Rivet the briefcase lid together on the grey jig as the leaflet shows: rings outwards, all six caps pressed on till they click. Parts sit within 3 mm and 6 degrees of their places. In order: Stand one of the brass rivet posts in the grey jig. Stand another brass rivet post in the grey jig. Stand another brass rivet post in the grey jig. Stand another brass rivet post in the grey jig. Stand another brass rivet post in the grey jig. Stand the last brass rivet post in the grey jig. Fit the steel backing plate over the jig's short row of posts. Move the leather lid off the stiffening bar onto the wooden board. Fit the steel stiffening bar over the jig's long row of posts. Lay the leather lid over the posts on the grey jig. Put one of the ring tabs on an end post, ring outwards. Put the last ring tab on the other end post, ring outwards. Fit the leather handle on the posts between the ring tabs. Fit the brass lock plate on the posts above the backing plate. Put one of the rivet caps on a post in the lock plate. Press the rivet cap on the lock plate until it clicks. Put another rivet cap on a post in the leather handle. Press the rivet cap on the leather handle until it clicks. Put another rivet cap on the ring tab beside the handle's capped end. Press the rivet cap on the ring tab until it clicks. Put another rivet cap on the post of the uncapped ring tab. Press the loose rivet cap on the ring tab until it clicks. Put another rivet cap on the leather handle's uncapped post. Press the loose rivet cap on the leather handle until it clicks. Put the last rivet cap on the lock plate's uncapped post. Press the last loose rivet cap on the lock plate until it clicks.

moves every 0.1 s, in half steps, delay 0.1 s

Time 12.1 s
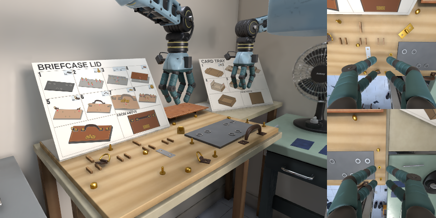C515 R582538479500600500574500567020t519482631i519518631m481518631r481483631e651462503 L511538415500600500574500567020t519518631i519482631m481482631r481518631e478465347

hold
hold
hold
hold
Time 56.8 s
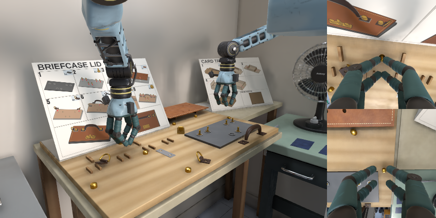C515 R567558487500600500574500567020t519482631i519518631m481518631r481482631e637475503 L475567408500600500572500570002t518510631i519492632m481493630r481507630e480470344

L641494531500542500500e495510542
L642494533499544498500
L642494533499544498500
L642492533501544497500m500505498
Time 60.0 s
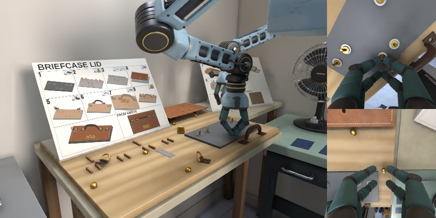C515 R567558487500600500574500567020t519482631i519518631m481518631r481482631e637475503 L558569427500600500599500486002t518510631i519492632m481493630r481507630e496490391

L501508497
hold
hold
hold
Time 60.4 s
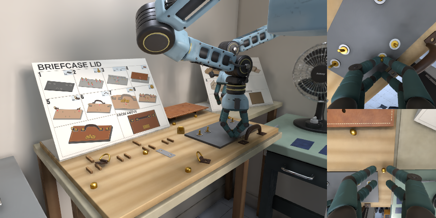C515 R567558487500600500574500567020t519482631i519518631m481518631r481482631e637475503 L558570427500600500599500486002t518510631i519492632m481493630r481507630e496490391

Lt500498499i500503498m500501499r500499499
L501500497t500499500i500499500m500501500r500501500
L501498497t500502500i500498500m500498500r500502500
L499496498t500504500i500495500m500496500r500504500
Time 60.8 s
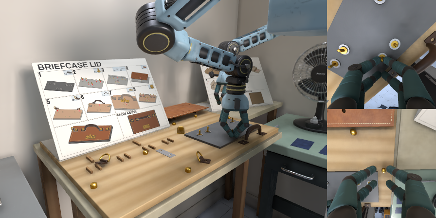C515 R567558487500600500574500567020t519482631i519518631m481518631r481482631e637475503 L559570427500600500599500486004t518511631i519491632m481493630r481508630e496490391

L497492499t500509499i500489499m500491500r500509500
L497486499500502500500t500507500i500491500m500491501
L494476502497510502500t500504500i500494500r500507501
L486468505493522507500i500498500
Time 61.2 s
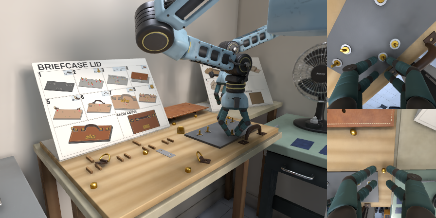C515 R567558487500600500574500567020t519482631i519518631m481518631r481482631e637475503 L558568427500600500599500485020t518518631i519482631m481484631r481516630e495489391

L470462513487536514500m500498500
L458464520483548514500
L445470526480554516500m500499500r500501500
L440478529477556516500
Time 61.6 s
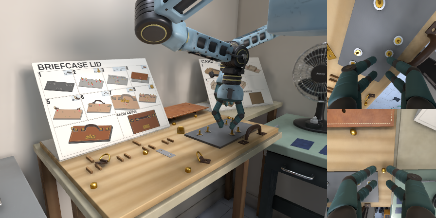C515 R567558487500600500574500567020t519482631i519518631m481518631r481482631e637475503 L551562431491599492592505460021t518518631i519482631m481482631r481517631e495482397

L436488530476556514500
L439498528475554513500
L450510523475546510500
L463518516481536508500
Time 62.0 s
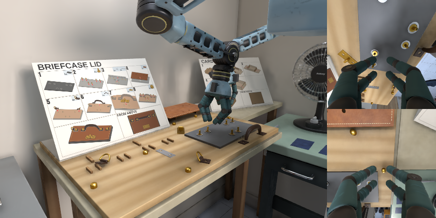C515 R567558487500600500574500567020t519482631i519518631m481518631r481482631e637475503 L541561435481597483576504435021t518518631i519482631m481482631r481518631e496478401

L475520510489522505500
L486514505
L494508499
hold
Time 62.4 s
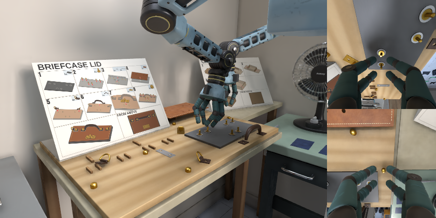C515 R567558487500600500574500567020t519482631i519518631m481518631r481482631e637475503 L537564437475595479567501425021t518518631i519482631m481482631r481518631e499478404

hold
hold
L499510503482500505500t500495500i500506500m500505500r500495500
L499520506466498511500
L501522504468498510500t500495500r500495500
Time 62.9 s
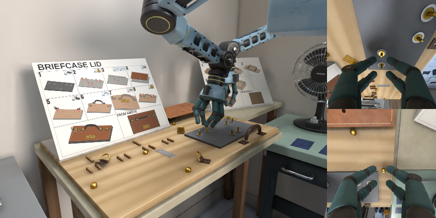C515 R567558487500600500574500567020t519482631i519518631m481518631r481482631e637475503 L537565437474593475567498425016t518516631i519484631m481484631r481516631e503479407

L503516501t500495500i500506500m500505500r500495500
Lt500495500i500506500m500505500r500495500
L499504496t500495500i500506500r500495500
Lt500495500i500506500m500505500r500495500
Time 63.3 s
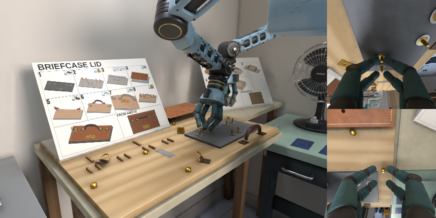C515 R568558487500600500574500567020t519482631i519518631m481518631r481482631e637475503 L537568438471589464567492427004t518510631i519490632m481490631r481510631e507482409

Lt500501500i500501499m500505500r500495500
Lm500505500r500496500
L501500497t500495498i500508496m500503498r500496498
Lt500491496i500513495m500508495r500491495
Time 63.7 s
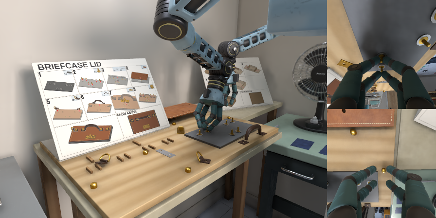C515 R567558487500600500574500567020t519482631i519518631m481518631r481482631e637475503 L537568438471589464567493426005t518510632i519490632m481493631r481507632e507482409

L501498497t500491497
L501494497i500513495
L501492497
L499488496505500497500
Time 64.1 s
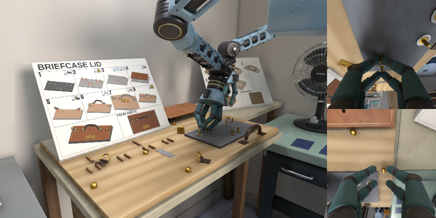C515 R567558487500600500574500567020t519482631i519518631m481518631r481482631e637475503 L537568438471589464567493426001t518508631i519490632m481494630r481505630e507481409

L499486496512500492500
L498488494518500487500
L496492491525500483500
L495500489528500481500
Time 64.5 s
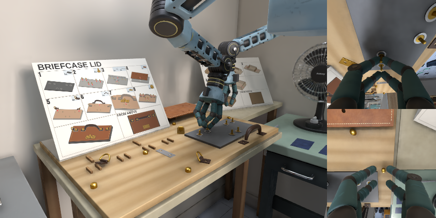C515 R568558487500600500574500567020t519482631i519518631m481518631r481482631e637475503 L537566438474592469567494426001t518508631i519491632m481494630r481505630e503480407

L496506491530500479500
L497510492524500481500
L498510494519500485500
hold
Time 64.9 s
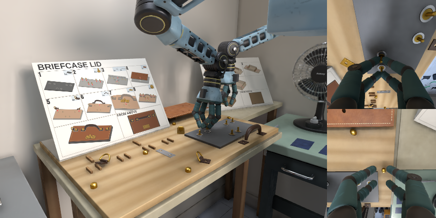C515 R567558487500600500574500567020t519482631i519518631m481518631r481482631e637475503 L536567437486598486567499425001t518508631i519491632m481494630r481505630e493478397

L501504497
L502502499502500499500
hold
hold
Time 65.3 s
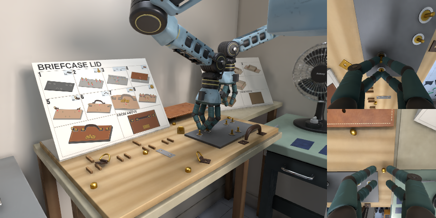C515 R567558487500600500574500567020t519482631i519518631m481518631r481482631e637475503 L536568437489599490567500425001t518508631i519491632m481494630r481505630e493478396

hold
L499500496
L499502496
L501504497
L501506497
L501506497
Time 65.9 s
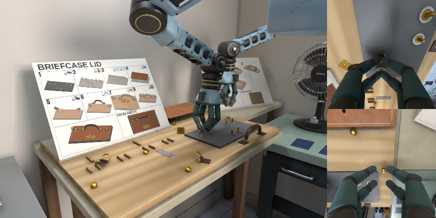C515 R567558487500600500574500567020t519482631i519518631m481518631r481482631e637475503 L536568436489599490567500425001t518508631i519491632m481494630r481505630e493479396

L501506497
hold
hold
L501498497
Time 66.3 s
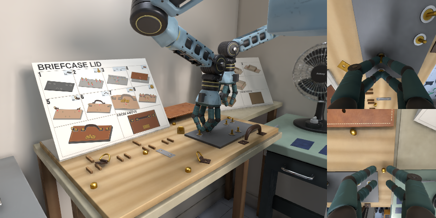C515 R567558487500600500574500567020t519482631i519518631m481518631r481482631e637475503 L536569436489599490567500425001t518508631i519491632m481494630r481505630e493479396

L501496497
L499494498
L499496498
L499500498
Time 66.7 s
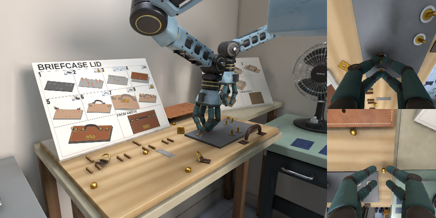C515 R567558487500600500574500567020t519482631i519518631m481518631r481482631e637475503 L536569436489599490567500425001t518508631i519491632m481494630r481505630e493479396

hold
L501504497
L501506497
hold
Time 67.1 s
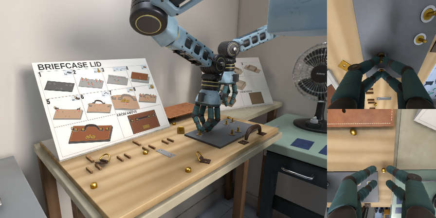C515 R567558487500600500574500567020t519482631i519518631m481518631r481482631e637475503 L536569436489599490567500425001t518508631i519491632m481494630r481505630e493479396

hold
L501504497
L502504499
hold
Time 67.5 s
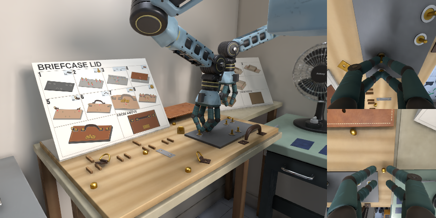C515 R567558487500600500574500567020t519482631i519518631m481518631r481482631e637475503 L536569436489599490567500425001t518508631i519491632m481494630r481505630e493479396

hold
L502504499
hold
L503506501
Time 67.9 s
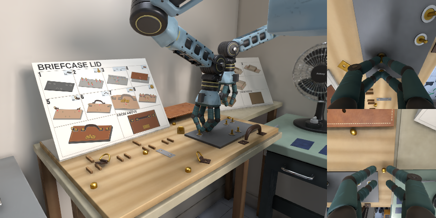C515 R567558487500600500574500567020t519482631i519518631m481518631r481482631e637475503 L536569437489599490567500425001t518508631i519491631m481494630r481505630e493479396

hold
L502506499
hold
hold
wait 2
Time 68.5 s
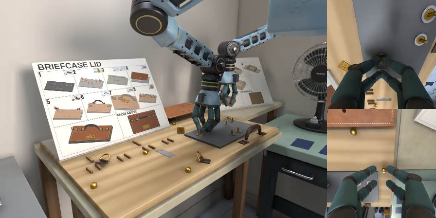C515 R567558487500600500574500567020t519482631i519518631m481518631r481482631e637475503 L536569437489599490567500425001t518508631i519491631m481494630r481505630e493479396

L501504497
hold
L502502496
hold
L502504496
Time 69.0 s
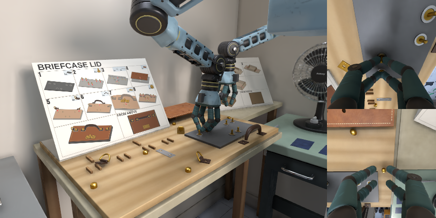C515 R567558487500600500574500567020t519482631i519518631m481518631r481482631e637475503 L536569437489599490567500425001t518508631i519491631m481494630r481505630e493479396

hold
hold
L502506496
L501506497
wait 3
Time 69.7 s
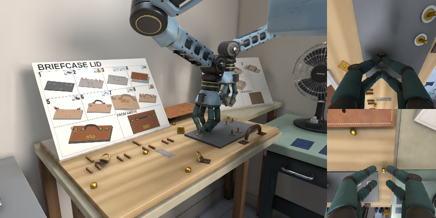C515 R567558487500600500574500567020t519482631i519518631m481518631r481482631e637475503 L536569437489599490567500425001t518508631i519491631m481494630r481505630e493479396

L502504496
hold
hold
hold
L503504493
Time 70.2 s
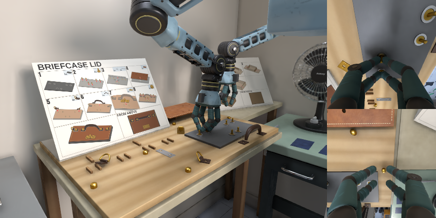C515 R567558487500600500574500567020t519482631i519518631m481518631r481482631e637475503 L536569436489599490567500425001t518508631i519491631m481494630r481505630e493479396

hold
hold
hold
L502506496
